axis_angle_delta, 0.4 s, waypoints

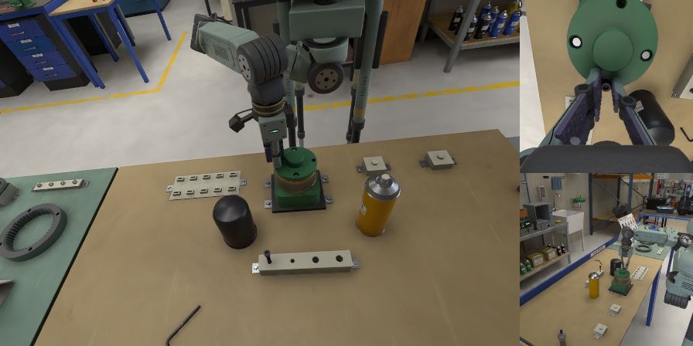R 608 -84 142, 0 -1 -100, 93 37 0, 13. Base. Camera 1030 45 600, -61 -26 -75, -22 96 -15

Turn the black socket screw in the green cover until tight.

position: 0.0 0.1 0.0; rotation: 0.01 0.01 1.00 16.9; gripper: 2.6
base: 0.0 0.0 0.0
